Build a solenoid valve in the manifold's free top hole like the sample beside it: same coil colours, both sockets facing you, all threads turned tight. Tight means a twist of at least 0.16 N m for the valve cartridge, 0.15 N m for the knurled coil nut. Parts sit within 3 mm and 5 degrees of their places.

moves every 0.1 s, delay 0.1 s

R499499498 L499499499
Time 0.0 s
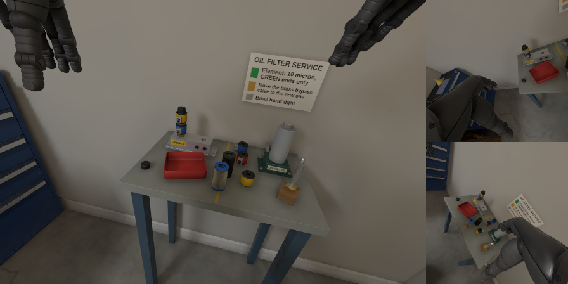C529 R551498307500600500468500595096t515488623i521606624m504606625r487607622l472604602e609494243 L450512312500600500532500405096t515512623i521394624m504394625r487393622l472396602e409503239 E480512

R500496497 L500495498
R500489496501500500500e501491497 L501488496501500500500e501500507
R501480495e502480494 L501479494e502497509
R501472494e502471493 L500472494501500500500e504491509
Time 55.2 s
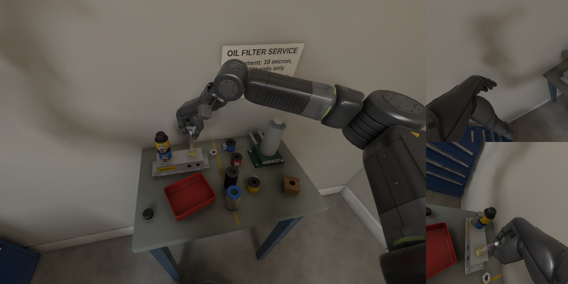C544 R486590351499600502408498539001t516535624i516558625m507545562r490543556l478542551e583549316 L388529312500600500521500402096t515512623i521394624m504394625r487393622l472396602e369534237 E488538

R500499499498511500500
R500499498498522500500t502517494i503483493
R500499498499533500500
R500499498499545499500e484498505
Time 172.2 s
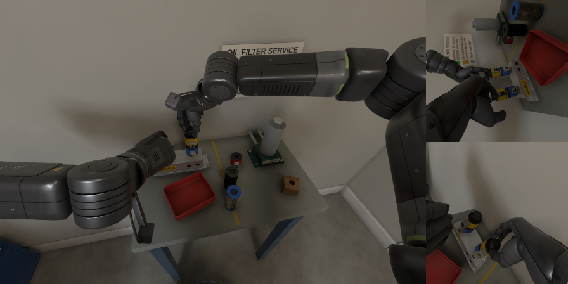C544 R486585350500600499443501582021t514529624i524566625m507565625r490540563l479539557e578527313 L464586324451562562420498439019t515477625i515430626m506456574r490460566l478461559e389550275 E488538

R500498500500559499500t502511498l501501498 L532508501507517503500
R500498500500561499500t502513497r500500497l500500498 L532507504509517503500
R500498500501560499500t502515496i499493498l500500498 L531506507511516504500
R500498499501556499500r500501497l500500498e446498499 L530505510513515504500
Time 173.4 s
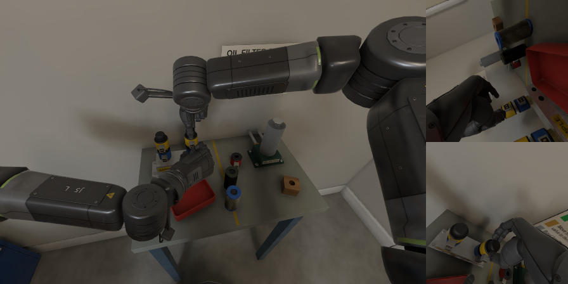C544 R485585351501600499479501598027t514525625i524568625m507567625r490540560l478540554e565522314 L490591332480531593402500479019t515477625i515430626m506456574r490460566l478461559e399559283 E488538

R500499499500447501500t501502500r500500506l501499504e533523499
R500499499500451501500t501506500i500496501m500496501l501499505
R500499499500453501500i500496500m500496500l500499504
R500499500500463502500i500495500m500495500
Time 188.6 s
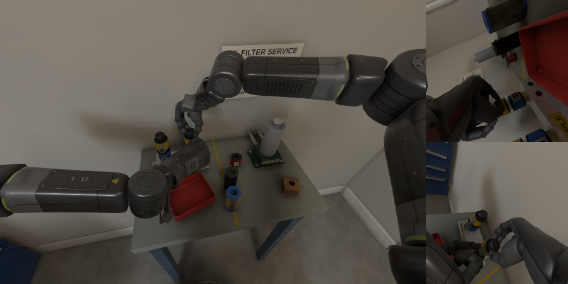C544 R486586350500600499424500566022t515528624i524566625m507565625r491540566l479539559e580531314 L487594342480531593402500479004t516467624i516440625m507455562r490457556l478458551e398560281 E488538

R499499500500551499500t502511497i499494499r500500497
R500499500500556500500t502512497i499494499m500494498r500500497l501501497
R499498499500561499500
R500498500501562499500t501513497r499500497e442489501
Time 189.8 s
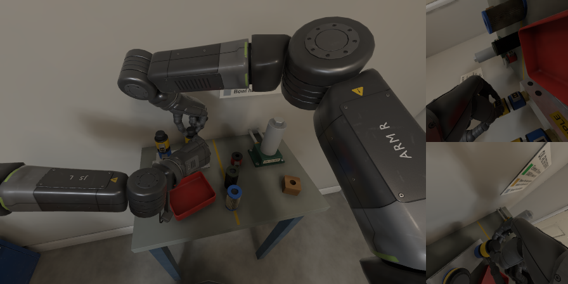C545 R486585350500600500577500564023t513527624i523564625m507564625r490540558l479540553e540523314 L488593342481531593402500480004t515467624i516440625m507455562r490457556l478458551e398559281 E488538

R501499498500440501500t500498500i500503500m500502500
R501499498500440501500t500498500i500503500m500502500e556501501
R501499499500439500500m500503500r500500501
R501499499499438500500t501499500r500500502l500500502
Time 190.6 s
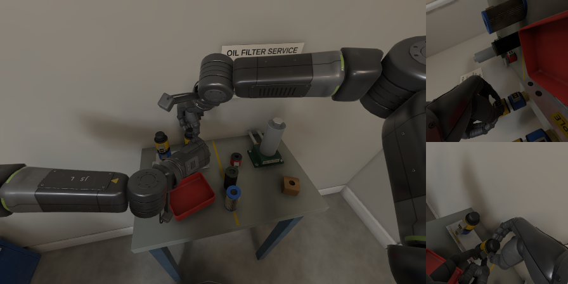C544 R485585350501600500437501578030t514524624i523568625m507569625r490540563l478540555e576527314 L487594342481531593402500479004t515467624i516440625m507455562r490457556l478458551e397560281 E488538

R500499500500457501500m500496500
R500499500500470501500t500504500i500496500m500496500
R500499499t500501500i500499500m499500500
Rt500506498i500497499m500498499r500500499l500500499
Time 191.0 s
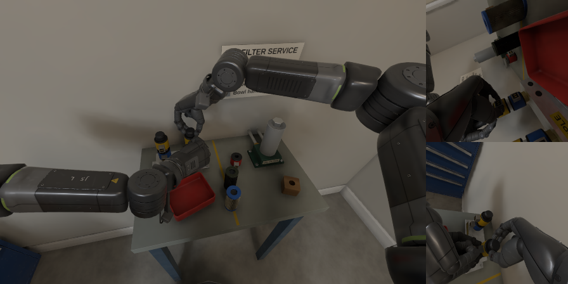C544 R485585351500600499408500539023t515527624i524565626m507564625r490540566l479539560e581536315 L487594342481531593402500479004t515467624i516440625m507455562r490457556l478458551e398560281 E488538

Rt500512497i499495498m500496498r500500497l500500497
Rt501513496i499494498m500495498l501500497
Rt501513497i499493498m500494498r500500497
Rr500500497l501501497
R498499499
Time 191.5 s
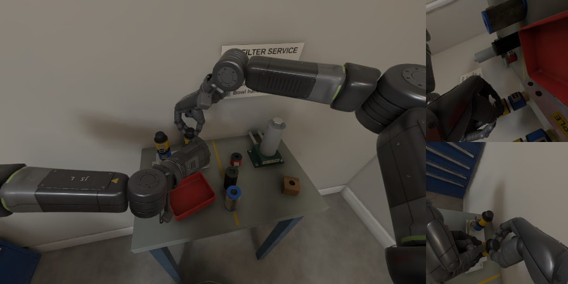C544 R486585351500600499408500538020t515529624i524565625m506564625r490540563l479539557e581537315 L487594342481531593402500479004t515467624i516440625m507455562r490457556l478458551e398560281 E488538

Rr500500497
Rr500500497l500500498
hold
Rt500513496r499501497l500500498
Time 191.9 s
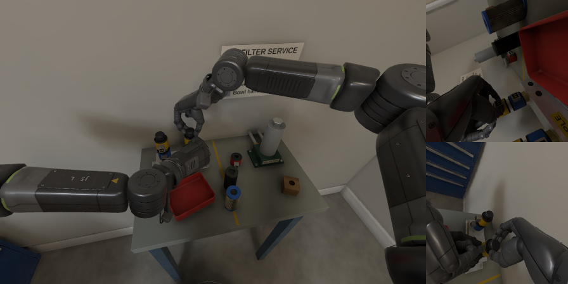C544 R485585351500600499408500539020t515529624i524564625m506563624r491540559l479540553e581537315 L487594342480531593402500479004t516467624i516440625m507455562r490457556l478458551e397560281 E488538

hold
R499499499500507500500e498492499
R499499499500523500500r500501499l500501499
R499499499500537499500
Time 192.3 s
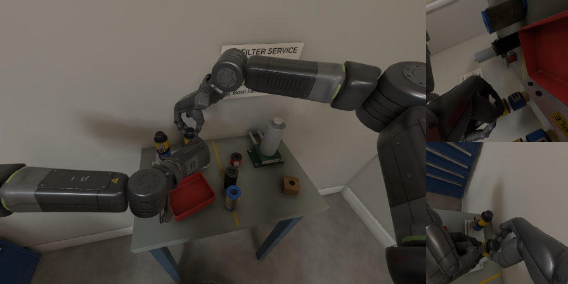C544 R485585350500600499410500544020t514528624i524564625m507563624r490541557l479540552e581536315 L487594342480531593402500479004t515467624i516440625m507455562r490457556l478458551e397560281 E488538

R499499499500545499500e487481499
R499499499500547500500t503514497i499495499r500502499l500501499
R499499499501552500500
R499499499501557499500e455479502
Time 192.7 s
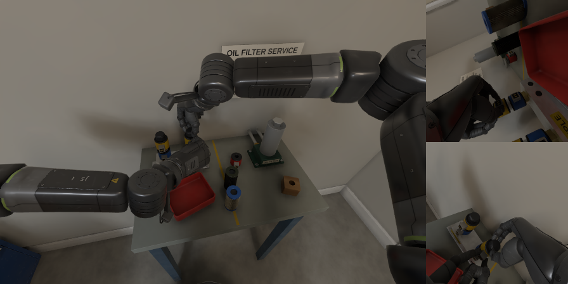C544 R485585350500600499450501586020t513528624i524564625m507564625r490543556l478541551e576528314 L487594342481531593402500479004t516467624i516440625m507455562r490457556l478458551e397560281 E488538

R499499499501561499500 Lt501486496
R499499500500562499500e441489501
R499499500500562499500
R500499500500562499500e442502498
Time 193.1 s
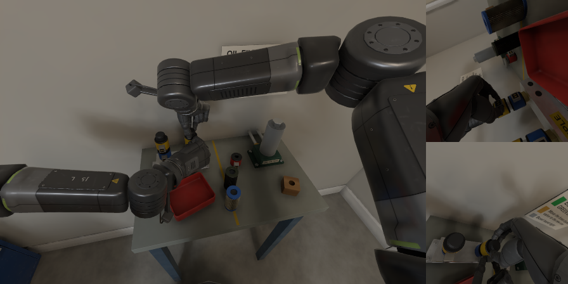C544 R485585351499600498528502596020t513529624i524564625m507564625r490543556l478542550e558522315 L487594342480531593402500479004t515467624i516440625m507455562r490457556l478458551e398560282 E488538

R500499499501558499500t505514496
R500499499501552499500t505512497e455507495
R500499499500524499500t502505498i500498499m500498499
R500499500500489499500t499499500i500499500m500499500e505493498
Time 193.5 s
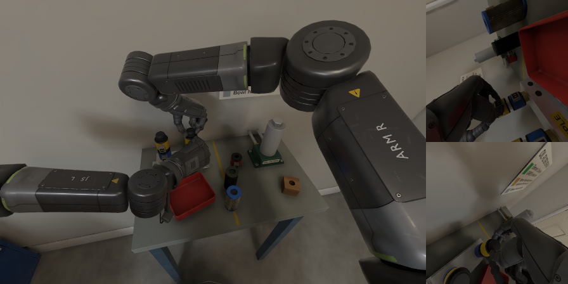C544 R485586351500600499585501553020t514529624i524564625m507564625r490543556l478542550e539524314 L487594342481531593402500479004t515467624i516440625m507455562r490457556l478458551e398560282 E488538

R500499500500459500500t499498500i500501500m500501500
R501499500500445501500t499498500i500501500m500501500
R501499499500440501500t500498500i500503500m500502500e554495502
R501499499500439501500t500497500m500502500
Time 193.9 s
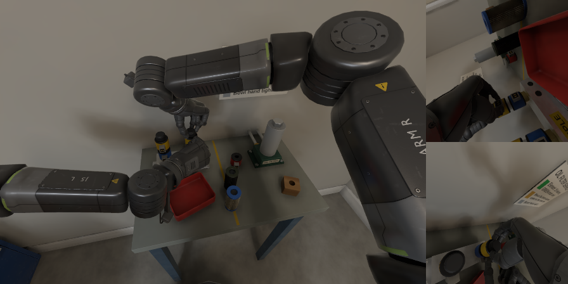C544 R485586351500600499536501593025t513526624i524566625m506566625r490543556l478542550e553521314 L487594342481531593402500480004t515467624i516440625m507455562r490457556l478458551e398560281 E488538

R501499498500439501500m500502500e556506499
R501498499500439501500t501498500i500501500r500499502l500499501
R501498499501442501500t502499500i500501500m500501500r500498504l501498505
R501499499500448501500t502500500i500501500r500496505l500499504
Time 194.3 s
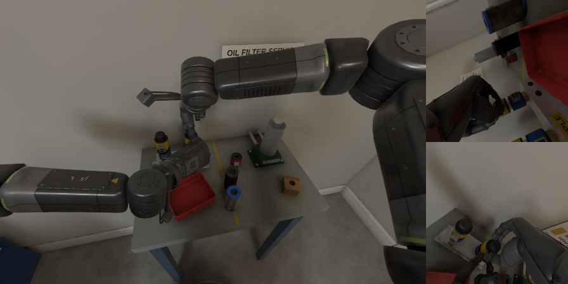C544 R485585350501600499465501594029t513524624i524568625m506568625r490543557l478541551e568523314 L487594342481531593402500480004t515467624i516440625m507455562r490457556l478458551e398560281 E488538

R501499500500452501500t502503500i500497500m500497500r500498509l501498508e525521499
R500499500500454501500t501505500i500495500m500495500
R500499500500461501500
R500499500500489501500t500500501i499500500m499500500
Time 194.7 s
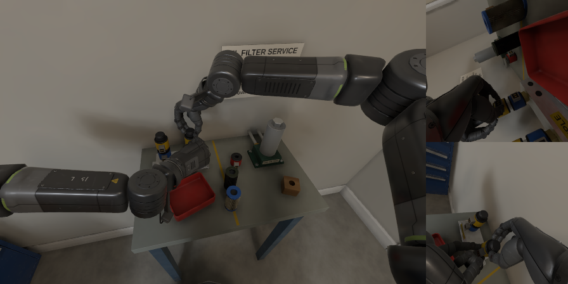C544 R485586350500600499416501554024t515526624i524565625m506565625r490540566l479539559e580531314 L487594342481531593402500479004t515467624i516440625m507455562r490457556l478458551e397560281 E488538

R501499500500520500500t500505499i499499499m500499499r500500499l500501499
R500499498500540500500t500510497i499496498m500497498r500500497l500500498
R499499498500546500500t501514496i499494498m500495498l501500497
R499499499500549500500r500500497l501500497
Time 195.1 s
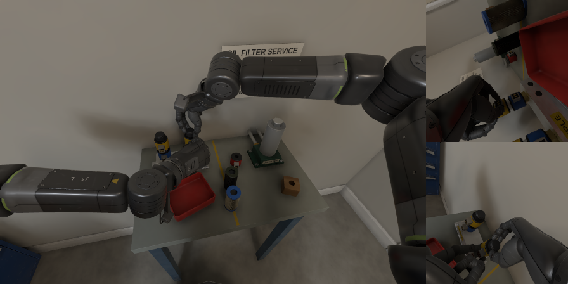C544 R485586351500600499432501573022t514528624i523564625m506564624r490540564l479539558e579530314 L487594342480531593402500479004t515467624i516440625m507455562r490457556l478458551e397560281 E488538

R499499499500554499500t503513497i499494499m500494498r500500497
R499499499501559499500r500500497l501500497e450482502
R499498499501562498500r500500497l500500498
R499498500500562498500t504513497r500500497l500500498e438493500
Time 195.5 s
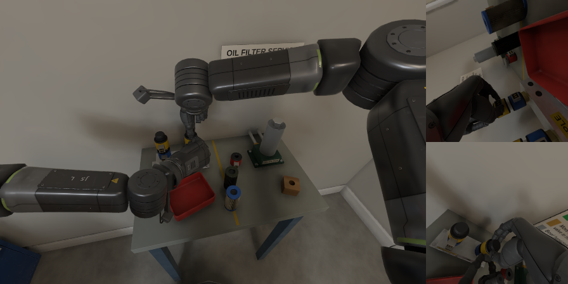C544 R485585350499600499499501600021t514528624i523564625m506564624r491540561l479539555e566523314 L487594342480531593402500479004t515467624i516440625m507455562r490457556l478458551e398560281 E488538

R499498500500563499500l500501498
R499499499500560499500r500501497l500501498e444507498
R499499499500554499500
R499498499500536499500t503508498i500497499m500497499r500500499
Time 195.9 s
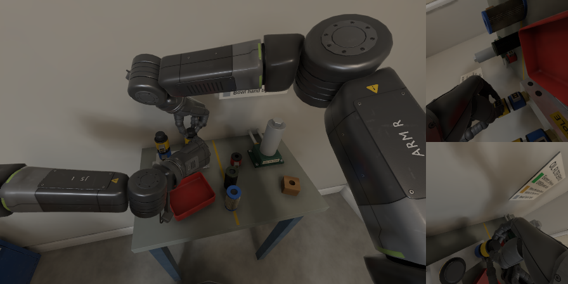C544 R485586351499600499572501569021t514528624i523563625m506564624r491540558l479540552e545522314 L487594342481531593402500479004t515467624i516440625m507455562r490457556l478458551e398560282 E488538

R500499499500503499500t500501500i500499500m500499500r500499501l500500501
R500498499500470500500t500499500i500501500m500500499e522490500
R500498499500449501500t500498500i500501500m500501500r500500501
R501499499500441501500t500497500i500502500m500502500
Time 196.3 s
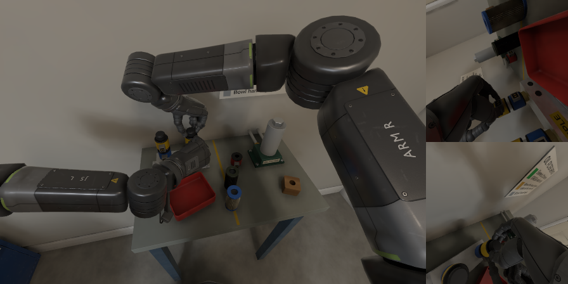C544 R485585350500600499568500573024t514526624i523565625m506565625r491540558l479540553e541522314 L488594342481531593402500480004t515467624i516440625m507455562r490457556l478458551e398559281 E488538

R501499498500439500500i500502500m500502500e555497501
R501499498500439500500
R501499498500439501500i500502500m500501500r500500502l500499502
R501500499500441501500t501500500i500502500m500501500r500500504l501498503e551520499
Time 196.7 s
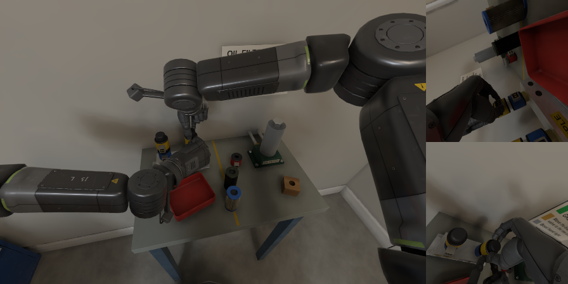C544 R485586350500600499482501598028t514524624i523567625m506568625r491540559l479540554e567523315 L487594342481531593402500480004t515467624i516440625m507455562r490457556l478458551e398560282 E488538

R501499500500446501500i500502500r500499504
R500499500500450501500t501502500i500499500r499500506l500500505
R500499500500454501500t501505500i500496500m500496500 Lt503486495
R500500500500455501500
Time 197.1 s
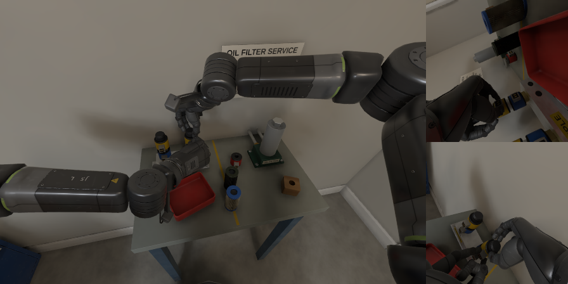C544 R485585350500600499429501570028t514525624i523568625m507568625r490539564l479538558e578529314 L487594342481531593402500479004t515467624i516440625m507455562r490457556l478458551e397560281 E488538

R500499500500466501500t500502500i500496500e505519503
R501499500500482501500t500502499i501500500m500501500
R500499500500495500500t499508498i500498499m500499499r500501498l501500499
Rt500513497i499496499m500496499r500500497l501500497
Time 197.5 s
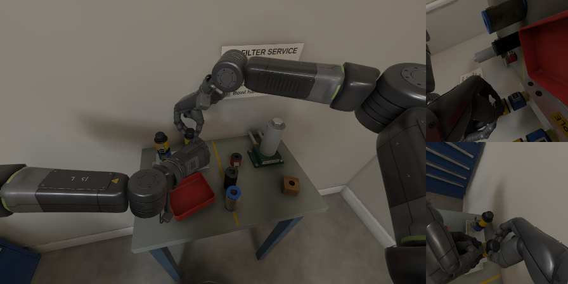C544 R485586351499600500408499538024t516526624i524564625m507565625r490540566l478539560e581536315 L487594342481531593402500479004t516467624i516440625m507455562r490457556l478458551e397560281 E488538

Rt500515496i499495498m499495498
R500499499500504500500t500517495i499494498m499495498r500500497l501500497
R500499499500518499500t500519495i499493498m499494498r500500497l501500497
R499499500500534499500t500519494m500494498
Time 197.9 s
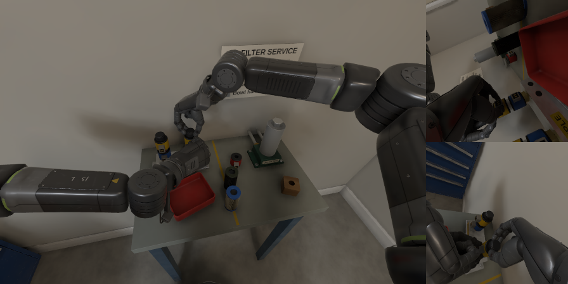C544 R485586351499600499409500541020t516528624i524563625m506564624r490540563l479539556e581536315 L487594342481531593402500479004t516467624i516440625m507455562r490457556l478458551e397560282 E488538

R499499500500544499500i499492498m500493497r500500497l500500498
R499499500500547499500t501519494l500500498
R500499500500550499500r500501497l500501498
R500499500501556499500
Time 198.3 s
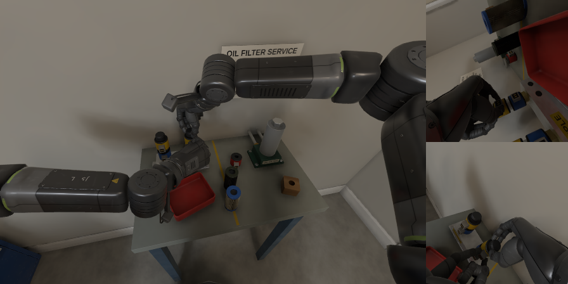C544 R485586351500600498446501584020t515529624i524563625m506564624r490540559l479539554e577528314 L487594343481531593402500479004t516467624i516440625m507455562r490457556l478458551e397560282 E488538

R500499500501560499500e451483502
R500499500501562499500r500501498l500501499
R500499500501562499500e440494500
R500499500500563499500
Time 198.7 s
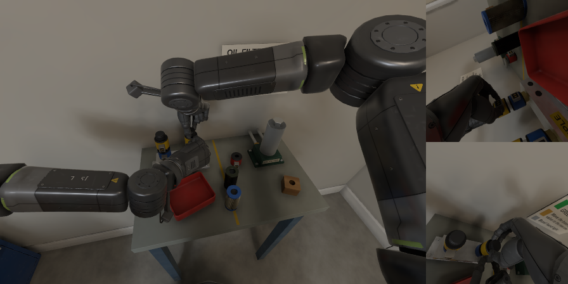C544 R485585350499600499521501598020t515529624i524563625m506564624r490541557l479541552e560522315 L487594342481531593402500479004t515467624i516440625m507455562r490457556l478458551e398560282 E488538

R501498499500560499500t503519494r499501499l500501499e445507498
R501498499500555498500
R501499499500534498500t502510498i499496499m500495499r500501500
R500499499500499499500t500501500i500499500m500499500r501499500l500499501
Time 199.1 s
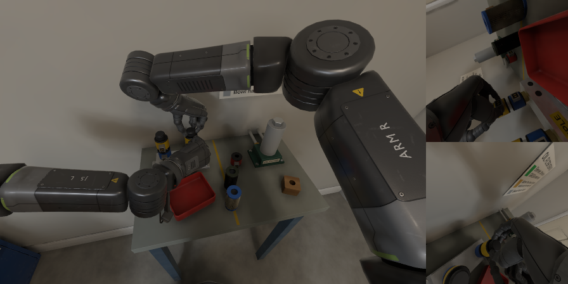C544 R485585351500600499583501556020t514529624i524563625m506565624r490542556l478542551e541524314 L487594342481531593402500480004t515467624i516440625m507455562r490457556l478458551e398560281 E488538

R501499498500467500500t500499500i500501500m500501500e524490501
R501499499500448501500t500498500i500501500
R501499499500441501500t500498500i500502500m500502500
R501500499500439501500t499498500m500502500e555499501
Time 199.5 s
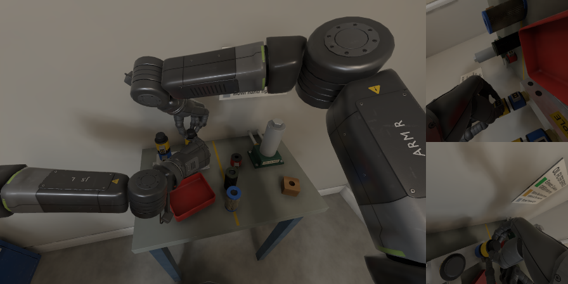C544 R485586351500600499551501586024t515526624i524565625m506566624r491541556l478541552e546523315 L487595343481531593402500480004t516467624i516440625m507455562r490457556l478458551e398560282 E488538

R501499499500439501500
R501499499500439501500t500499500i500502500r500500501
R501498499500441501500m500499500e549518498
R501499499501445501500m500499500r500499502l501499502
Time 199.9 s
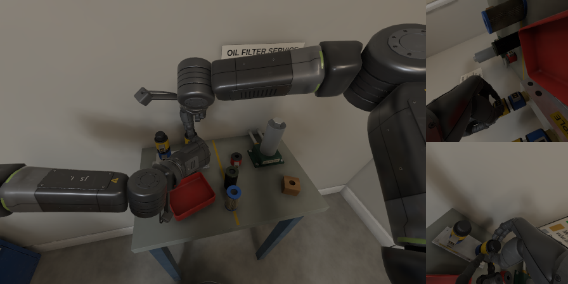C544 R485586350500600499471501596027t514525624i524567625m506568625r491541557l478541552e567524315 L487594342481531593402500480004t515467624i516440625m507455562r490457556l478458551e398560281 E488538

R500499499500450501500t501503500i500498500m500499501r499499509l501498508
R500499500500452501500t501505500i500496500m500497501l501499507
R500499500500456501500t501505500i500496500m500496500
R500499500500482501500t500502500i500501500m500500499e503508501
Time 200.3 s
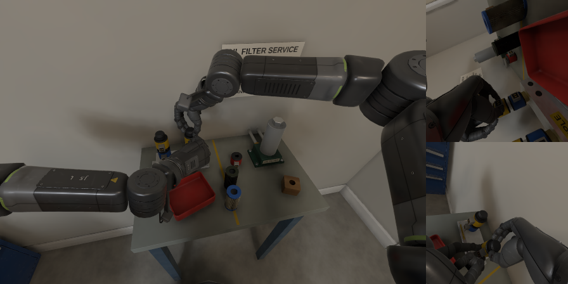C544 R485585350501600499417501556024t515527625i524565625m506566625r490540565l479539559e580532314 L487594342481531593402500480004t516467624i516440625m507455562r490457556l478458551e397559281 E488538

R500499500500515500500t500509497i499499499m500498498r500501499l500500499
R500498499500538500500t500516495i499495498m500495498r500500497l500500497
R499499499500545500500t501520494i499492498m500493498l501500497
R499499500500548500500m500493498r500500497
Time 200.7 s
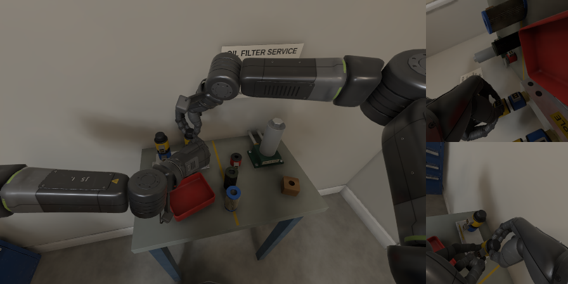C544 R485586351500600499430501571020t515529624i524564625m506565624r490540564l479539558e579531314 L487595342480531593402500479004t516467624i516440625m507455562r490457556l478458551e397560282 E488538

R499499500500554499500t503519494i499491498m500492497r500500497l501501498
R499498500501559499500l501500498
R499498500501562499500r500500497l500500498
R499498500501562499500t504519494l500500498e440493501
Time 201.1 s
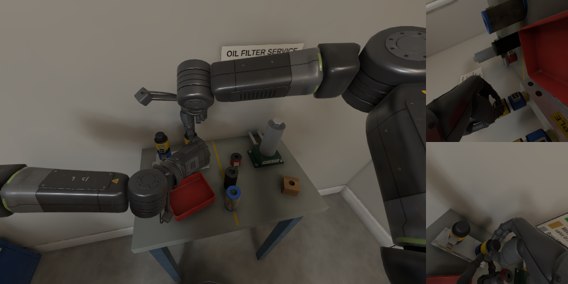C544 R485586351499600499495501600019t514529624i524563625m506564624r490540561l479540555e567525315 L487594343480531593402500479004t516467624i516440625m507455562r490457556l478458551e398560282 E488538

R500498500500562499500i498493498r500501497l500500498
R500498500500561498500e442503497 Lt501486496
R500498499500556499500r500501498l500501498
R500498499500543499500t503513496i499495498m500495498l500501499e461505495
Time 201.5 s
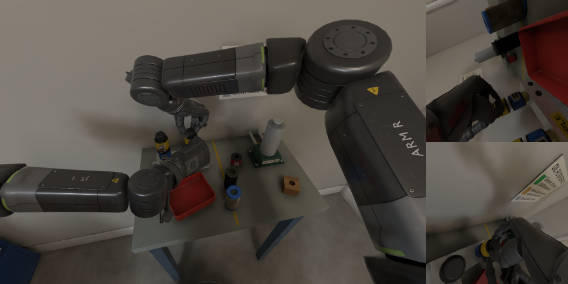C544 R485586351500600499569501572020t514529624i523563625m506564624r490541558l479540553e546524315 L487595343481531593402500479004t515467624i516440625m507455562r490457556l478458551e398560282 E488538

R500498499500510500500t501504499i500498499m500498499r500500501l500500501
R500498499500476500500t500499500i501500500m500501500
R501498499500452500500t500498500i500501500e536487501
R501498499500443500500t500498500i500502500m500502500
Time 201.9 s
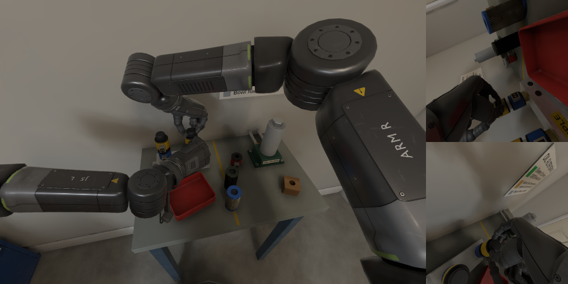C544 R485586351500600499564501577023t514527624i524564625m506566625r490541559l478540553e545522314 L487594342481531593402500480004t515467624i516440625m507455562r490457556l478458551e398560281 E488538

R500499499500440500500t500498500i500503500m500502500
R501499499500439501500t500498500e557505501
R501499499500439501500
R502499499500439501500i500501500r500500502l500500501
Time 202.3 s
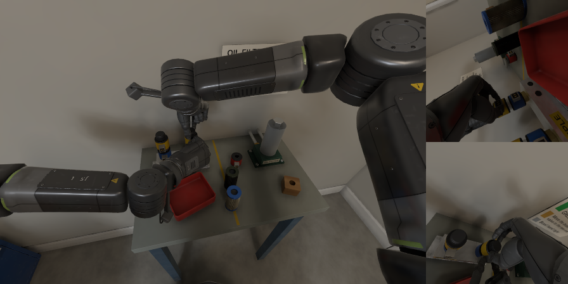C544 R485586351500600499498501600027t514525624i524567625m506568625r490541559l478540553e560521314 L487594342481531593402500480004t515467624i516440625m507455562r490457556l478458551e398560281 E488538

R501499499500444501500l500500502e542519498
R501499500500450501500i500501500m500501500r500499503
R500499499500454501500t501505500i500496500m500496500r500500506l501499505
R500499500500455501500
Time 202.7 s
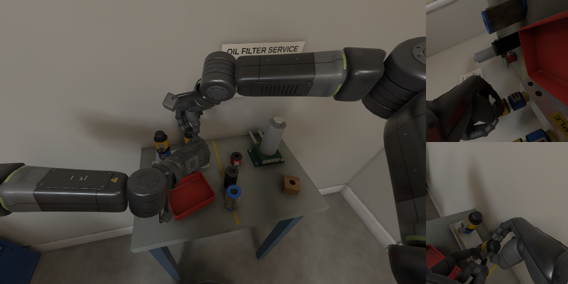C545 R485585350500600499431501572028t514525624i524568625m506568625r490540561l478540555e577527313 L487594342481531593402500479004t515467624i516440625m507455562r490457556l478458551e397559281 E488538

R500499500500463501500t501500500
R500499500500479501500t500502499i500501500m500501500
R500499499t500509498i499498499m500499499r500500499l500500499
Rt501517496i499495498m500495498r500500497l500500497
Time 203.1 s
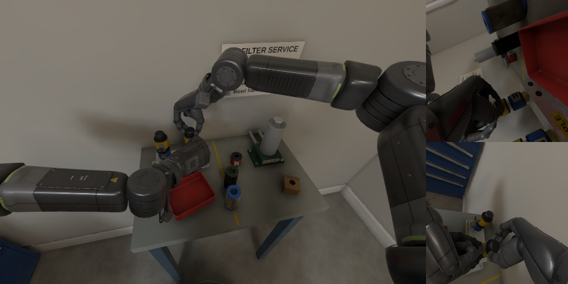C545 R485585350500600499408500538023t516526624i524565625m506565624r490540566l479539559e581536314 L487594342481531593402500479004t515467624i516440625m507455562r490457556l478458551e397559281 E488538

Rt501520494i499492498m500493497l501500497
R499499499500502500500r500500497
R499499499500515499500t501519494i499492498m500493498r500500497l501501497
R499499499500531499500e494476496
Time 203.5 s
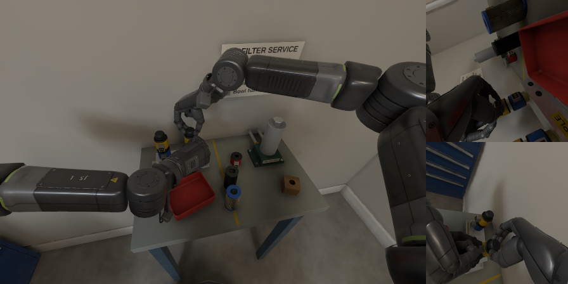C544 R485585350499600499409500540020t516529624i524564625m506564624r490540562l479539556e581536315 L487594342481531593402500479004t515467624i516440625m507455562r490457556l478458551e397559281 E488538

R499499499500542499500r500500497e490476497
R499499499500546500500r500500497l500500498
R499499499500549500500
R499499500500554499500
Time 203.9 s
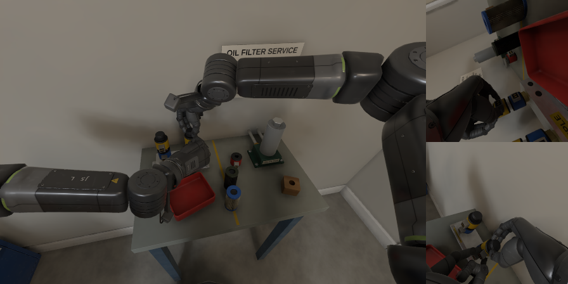C544 R485586350500600499443501582019t514529624i524563625m506564624r491540559l479540553e578529314 L487594342481531593402500479004t515467624i516440625m507455562r490457556l478458551e398560282 E488538

R499499500500559499500t503518495m499492497r499501498l500501499e449480502
R499499500501562499500
R500499500501563498500
R500499499500562498500t504519494m500493497r500501499l500501499e440500499
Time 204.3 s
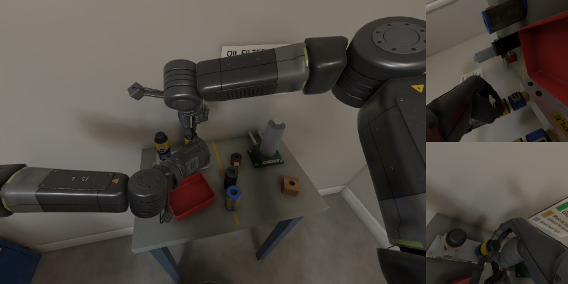C544 R485586351499600499517501598019t514529624i524563625m506564624r490541557l479541552e561522315 L487594343481531593402500479004t515467624i516440625m507455562r490457556l478458551e398560282 E488538

R500499499500561499500
R500499499501556499500 Lt503486496
R500499499500540499500t503512497i499495499m500495499
R500498499500506499500t501503500i500499500m500499500
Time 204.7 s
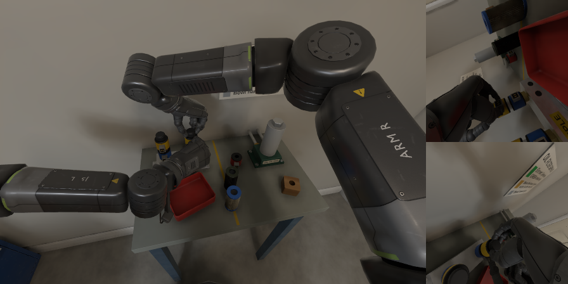C544 R485586351500600500581501558019t514529624i524563625m506564624r490542556l478541551e541524315 L487594342481531593402500479004t515467624i516440625m507455562r490457556l478458551e398560282 E488538

R500499499500473500500t500499500i500501500m500500499e520491500
R501499499500450501500t500498500m500501500
R501499499500442501500t500498500i500502500m500501500
R500498499500439500500t500497500i500502500m500502500e555499502
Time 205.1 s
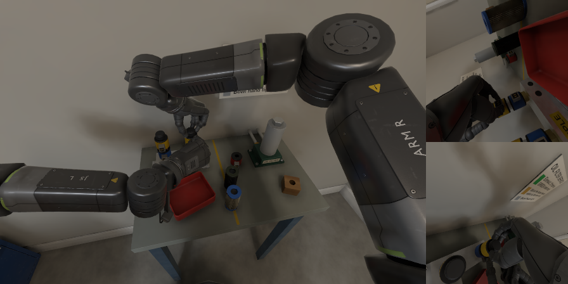C544 R485585350500600499555501584023t514527624i524565625m506566625r490542556l478541551e545522314 L487594342481531593402500480004t515467624i516440625m507455562r490457556l478458551e398559281 E488538

R501499499500438500500i500502500m500502500e556504500
R501499499500438501500m500501500
R501499499500440501500i500501500m500501500r500500503l500500502e552517498
R501498499500445501500i500502500m500501500r500499504l500499503
